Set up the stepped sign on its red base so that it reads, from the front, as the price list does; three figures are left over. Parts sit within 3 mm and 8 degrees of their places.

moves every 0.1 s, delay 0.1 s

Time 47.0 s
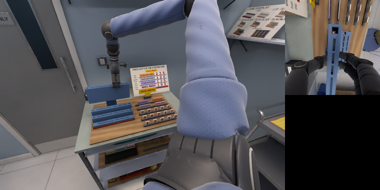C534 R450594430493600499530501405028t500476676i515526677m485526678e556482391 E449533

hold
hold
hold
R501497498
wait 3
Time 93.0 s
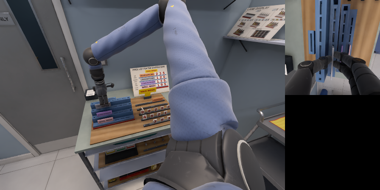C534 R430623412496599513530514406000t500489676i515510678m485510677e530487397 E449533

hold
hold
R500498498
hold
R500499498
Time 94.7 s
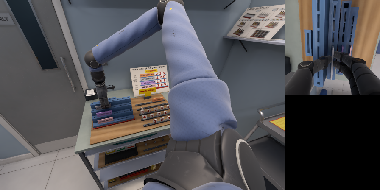C534 R430627412496599512530513405000t500489676i515510678m485510677e529489398 E449533

hold
Rt500513494i500489495m500490495
R500498497t500500499i500499500m500499500
Rt500499500i500501500m500501500
Rt500497500i500503500m500503500
Rt500497500i500504500m500504500
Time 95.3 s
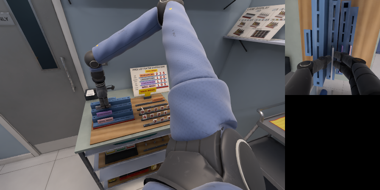C534 R430627412496599512530513405002t500487676i515511678m485511678e529489398 E449533

hold
Ri500503500m500502500
R501498498501500500500m500501500
R501495498506500502500t500499500
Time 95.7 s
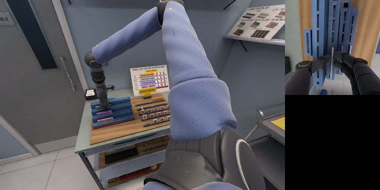C534 R430627412496599512530513405008t500484676i515515678m485515678e529489398 E449533

R500493498510500503500
R500492499511500503500
R499493500510500503500m500501500
R499495502508500503500t500499501
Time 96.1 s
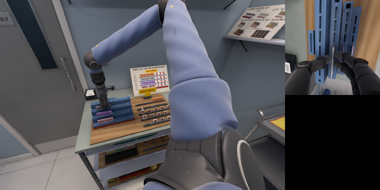C534 R430625412493597524529525408010t500483676i515516678m485515678e530486397 E449533

R499498503507500502500i500501500
R499498502
hold
R501492497
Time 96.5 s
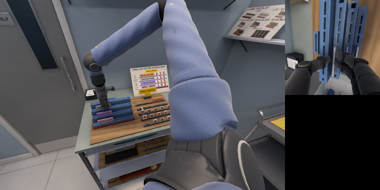C534 R429624414490594533528534410011t500482677i515516678m485516678e529485396 E449533

R505485494500498500500t500499500i500501500m500502500
R513482495498492501500e535505502
R522484500496485501500e557512505
R532491506493478501500t500499500e568516503
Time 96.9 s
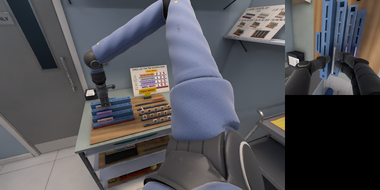C534 R432619413488594531533533412013t500482677i515517678m485517678e537484396 E449533

R536498511492473501500e572524502
R537502513491470501500e569532502
R539503514490468500500e559533501
R541502514490466499500e545527499
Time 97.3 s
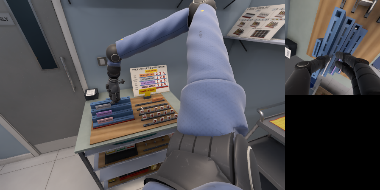C534 R446618417478597514564525427014t500481677i515517678m485518678e565493396 E449533

R542503515491465497500e526517499
R544503516491465495500e506502499
R545503516491465494500e487487499
R545503516492464493500e469475498
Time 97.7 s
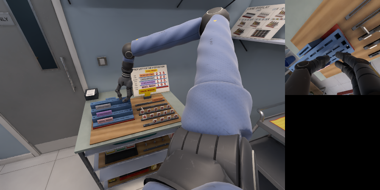C534 R464620423481597488593514465014t500481677i515518678m485518678e578500395 E449533

R545503516493464491500e453468499
R544503516494465490500
R542505515495467490500
R535513511497473491500
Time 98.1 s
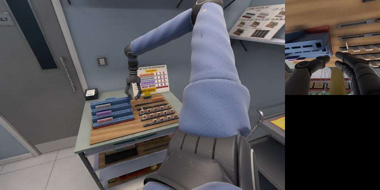C534 R484623430502596472599503516014t500481677i515518678m485518678e564489393 E449533

R524523508499481493500
R514534504500489495500
R506542501
R501537499
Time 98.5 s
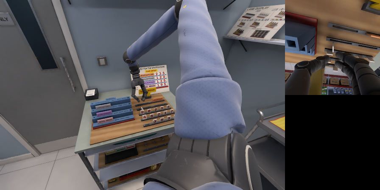C534 R496633434519594471589496545014t500481677i515518678m485518678e548486395 E449533

R500525498
R500512497
R500504497
hold
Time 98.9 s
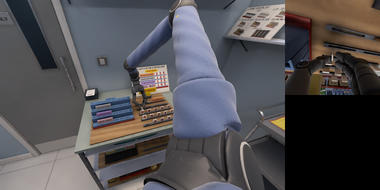C534 R496646434520594472589494546014t500481677i515518678m485518678e544492399 E449533

hold
R500499499
hold
hold
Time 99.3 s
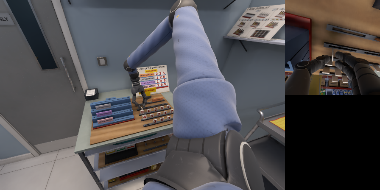C534 R496646434520594472589495545014t500481677i515518678m485518678e545493399 E449533

hold
R502503498498499502500
R504509497497498503500
R505512496498498502500e504515507
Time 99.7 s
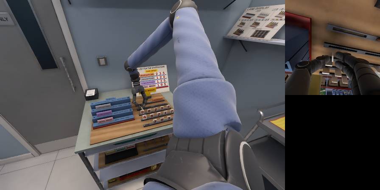C534 R496648434519594470589497546014t500481677i515518678m485518678e545493400 E449533

R503510495
R502508495
R501505495
hold
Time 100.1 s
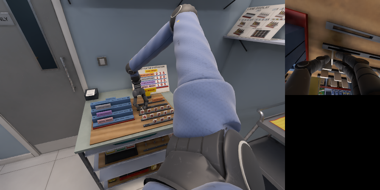C534 R497653432518593470588498548014t500481677i515518678m485518678e547497401 E449533

hold
R501500498
Rt500502499i500499500m500499500
R501500498t500508497i500495498m500495498
Rt500513495i500491497m500491497
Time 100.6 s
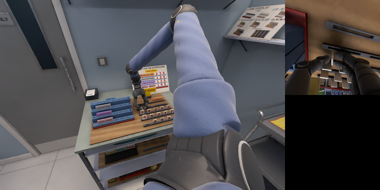C534 R497653432518594470588498548013t500482676i515517678m485518678e547497402 E449533

Rt500516493i500487495m500488495
Rt500511495i500490497m500491497
Rt500504499i500495499m500496499
Rt500510496i500491497m500491497
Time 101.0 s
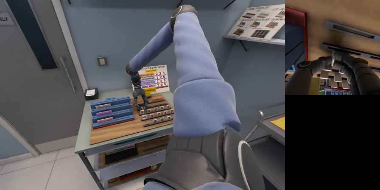C534 R498653432518594470588498548000t500490674i515512676m485512676e547498402 E449533

Rt500518491i500484494m500485494
Rt500520490i500484493m500484493
Rt500521489i500483492m500483492
hold
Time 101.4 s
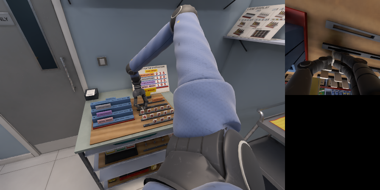C534 R498653432518594470588498548000t500490674i515511676m485512676e547498402 E449533

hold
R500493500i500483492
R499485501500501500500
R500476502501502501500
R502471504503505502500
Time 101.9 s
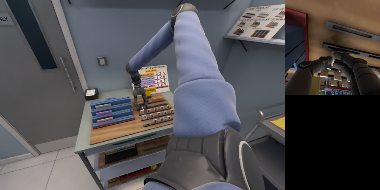C534 R497650432518594470588498547000t500490674i515511676m485512676e548496401 E449533

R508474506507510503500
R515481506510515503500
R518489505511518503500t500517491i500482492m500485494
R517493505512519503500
